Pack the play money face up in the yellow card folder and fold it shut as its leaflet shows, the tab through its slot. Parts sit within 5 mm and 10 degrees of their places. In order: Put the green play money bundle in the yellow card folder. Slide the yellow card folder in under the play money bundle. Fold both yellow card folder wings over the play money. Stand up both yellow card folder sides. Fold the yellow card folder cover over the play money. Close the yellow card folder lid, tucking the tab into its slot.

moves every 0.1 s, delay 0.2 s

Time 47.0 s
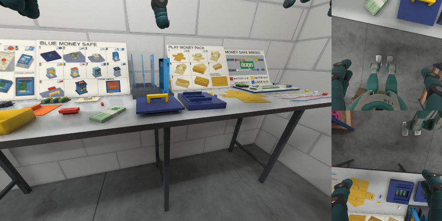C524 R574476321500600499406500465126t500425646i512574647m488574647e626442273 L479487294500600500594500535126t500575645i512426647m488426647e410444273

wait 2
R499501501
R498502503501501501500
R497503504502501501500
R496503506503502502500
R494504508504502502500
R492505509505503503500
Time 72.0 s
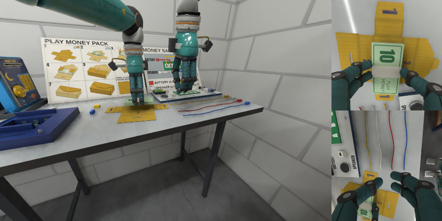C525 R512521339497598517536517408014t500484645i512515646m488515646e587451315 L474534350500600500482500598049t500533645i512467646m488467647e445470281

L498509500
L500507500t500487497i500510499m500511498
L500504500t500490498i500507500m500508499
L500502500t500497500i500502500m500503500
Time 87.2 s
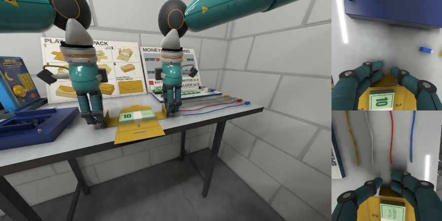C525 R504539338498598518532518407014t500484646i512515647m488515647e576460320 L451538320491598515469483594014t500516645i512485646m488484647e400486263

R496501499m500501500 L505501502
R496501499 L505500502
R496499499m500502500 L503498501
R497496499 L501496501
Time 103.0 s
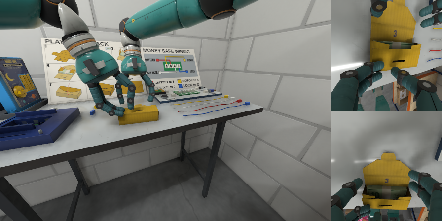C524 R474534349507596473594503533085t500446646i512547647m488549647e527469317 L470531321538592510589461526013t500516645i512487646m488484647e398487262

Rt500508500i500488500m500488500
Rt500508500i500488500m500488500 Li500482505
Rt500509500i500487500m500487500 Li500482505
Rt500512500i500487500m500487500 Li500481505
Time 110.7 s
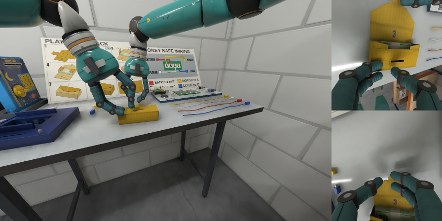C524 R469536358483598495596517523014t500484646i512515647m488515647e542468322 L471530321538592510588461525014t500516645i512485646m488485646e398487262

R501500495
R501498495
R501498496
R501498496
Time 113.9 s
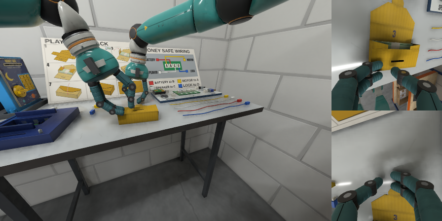C524 R469537364482598499596517524013t500484646i512515647m488514647e538469322 L472529322538592510588461526014t500516645i512485646m488485646e400485261

R501502496 Li500480506
R500501498m500502501
R500499499
R500498499m500503501 Li500480505
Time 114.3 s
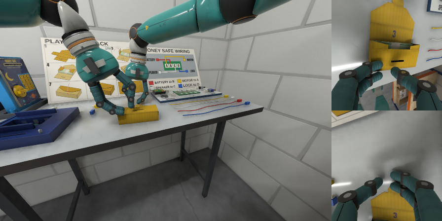C524 R469537363483598499596517524013t500484646i512515647m488513646e540469322 L472529322538592510588461526014t500516645i512485647m488485646e400485261

R500498499m500503500
R500498499
R500497499
R500497498
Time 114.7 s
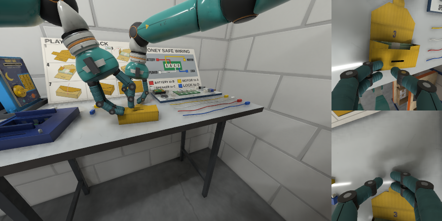C524 R468539362483598500596517523014t500484646i512515647m488515647e539470321 L471530321538592510588461525014t500516645i512485647m488485646e398487262

R500497498
hold
R500500498 Li500479504
hold
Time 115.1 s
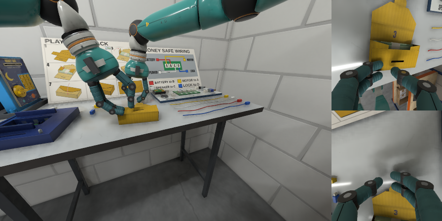C524 R468537362482598500596517523014t500484646i512515647m488516647e540469321 L471530321538592510588461525014t500516645i512485647m488485646e398487262

hold
Rm500499500 L499510500
R499501498 L499511500
R499501497
R499501496
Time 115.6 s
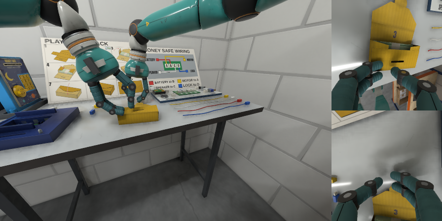C524 R468537362482598500596517523014t500484646i512515647m488516647e540469322 L471531321538592510588461525014t500516645i512485646m488485646e398487262

Rm500498500
hold
hold
R499501496501500501500m500497499 Li500478506
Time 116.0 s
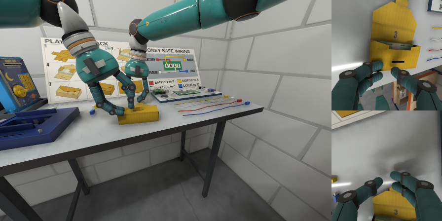C524 R468537362482598500596517523015t500484646i512515647m488517647e541469322 L471531321538592510588461525013t500516645i512486646m488485646e398487262

R499501496503500501500
R499501496504500501500m500496499 Li500477506
R499500496505500502500m500496499 Lm500499501
R499500496506501502500m500495499
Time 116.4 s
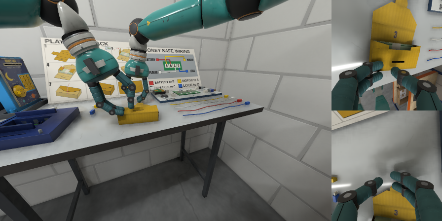C524 R468537362482598503596517523015t500484646i512515647m488517647e542468322 L471531321538592510589461525013t500516645i512486646m488485646e398487262

R500500496507501502500m500495498
R499500496507500502500m500496498e510492501 Li500477506
R499501497507500502500m500496498
R499501498m500498500 Li500476506
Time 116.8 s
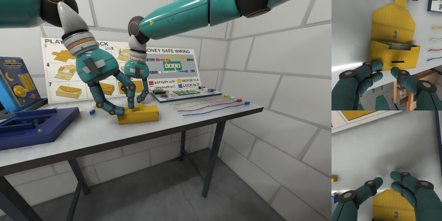C524 R469535361479597513595517526014t500484646i512515647m488516647e549465324 L472529321538592510588461526014t500516645i512486646m488485647e400485261

Rm500502501
R500500501
hold
R500500501499500500500
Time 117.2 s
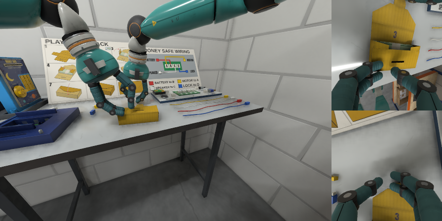C524 R469535360478596519595517527012t500484646i512515647m488513646e551463324 L472529321538592510588461526014t500516645i512485646m488485647e400485261

R503501500493501499500
R506502499487503497500
R505503499484502496500 Lm500499500
R502504499485501496500
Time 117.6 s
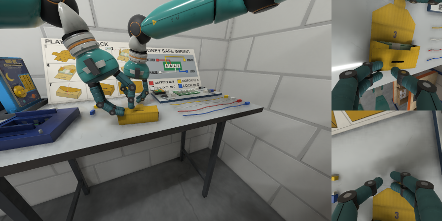C524 R470535360478596516595517526013t500484646i512515647m488514646e551464324 L472529321538592510588461526014t500516645i512485646m488485647e400485261

R500506499487500497500 Li500476506
R499506500490500498500
R500506501494500499500 Li500475506
R500506502
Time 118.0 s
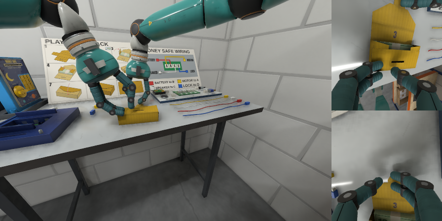C524 R471536358483598495596517520013t500484646i512515647m488514646e544467323 L472529321538592510588461526014t500516645i512485646m488485647e400485261

R500504500
R500503498
R500502498i500501500m500501500 Lm500501500
R501502498
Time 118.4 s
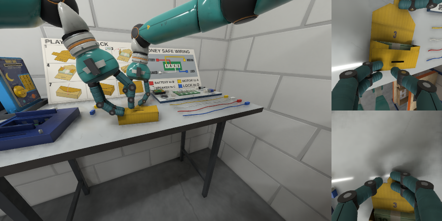C524 R471537358484598490597517519013t500484646i512514647m488514646e541469322 L472529322538592510588461526014t500516645i512485647m488485647e400485261

hold
hold
Ri500502501m500502501
Ri500503501
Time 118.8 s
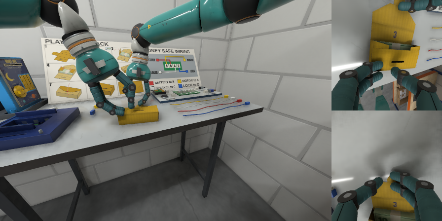C524 R472538357484598490597518519013t500484646i512514646m488514646e542468323 L472529321538592510588461526014t500516645i512485646m488485647e400485261

Li500474505
R500501498m500502501
R500500498
R500499497i500503501m500502501
R500499497500500500500
R499499496m500500499
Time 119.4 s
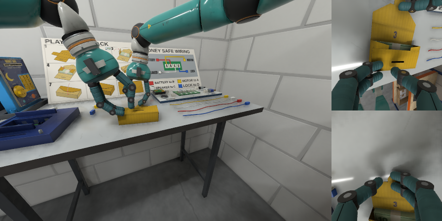C524 R472537357484598491597518519013t500484646i512515647m488515647e543468323 L472529321538592510588461526014t500516645i512485646m488485647e400485261

R500499496500500500500i500502500m500499499
R500500496501500500500
R500500496 Li500474506
hold
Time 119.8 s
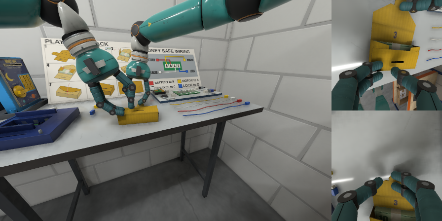C524 R471538357484598492597518518014t500484646i512516647m488515646e542469322 L471531321538592510588461525014t500516645i512485646m488485647e398487262

hold
Ri500501501
hold
Li500473506
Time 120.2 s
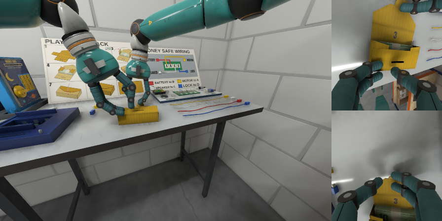C524 R472536356484598493597517519014t500484646i512516646m488515646e545467323 L472529321538592510588461526014t500516645i512485646m488485647e400485261

R500502499
R501501498500501500500i500501501
R501500496501501500500
R501500496502501500500i500501501
R501501496
